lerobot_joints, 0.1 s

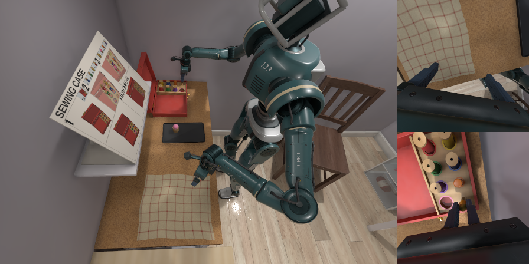R joints 8 44 -4 89 44 -85 3, 434 -447 85, 16 0 -99, -2 -100 -1, 18. L joints 41 76 -67 124 63 -67 20, 354 302 155, 15 -8 -98, -50 -87 0, 110. Torso joints 509. Base. Camera 431 633 949, -8 -57 -81, -100 5 7
{"right_j1.pos": 7.8, "right_j2.pos": 44.1, "right_j3.pos": -4.2, "right_j4.pos": 88.5, "right_j5.pos": 44.3, "right_j6.pos": -84.8, "right_j7.pos": 3.2, "right_grip.pos": 16, "left_j1.pos": 41.1, "left_j2.pos": 75.8, "left_j3.pos": -66.8, "left_j4.pos": 124.2, "left_j5.pos": 62.9, "left_j6.pos": -66.9, "left_j7.pos": 20.1, "left_grip.pos": 100, "t1.pos": 509.0, "forward.pos": 0.0, "left.pos": 0.0, "turn_left.pos": 0.0}

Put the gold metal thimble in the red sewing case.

{"right_j1.pos": 7.7, "right_j2.pos": 43.7, "right_j3.pos": -4.7, "right_j4.pos": 87.7, "right_j5.pos": 43.6, "right_j6.pos": -83.7, "right_j7.pos": 3.0, "right_grip.pos": 0, "left_j1.pos": 41.1, "left_j2.pos": 75.8, "left_j3.pos": -66.8, "left_j4.pos": 124.2, "left_j5.pos": 62.9, "left_j6.pos": -67.0, "left_j7.pos": 20.1, "left_grip.pos": 100, "t1.pos": 509.1, "forward.pos": 0.0, "left.pos": -0.1, "turn_left.pos": 0.0}
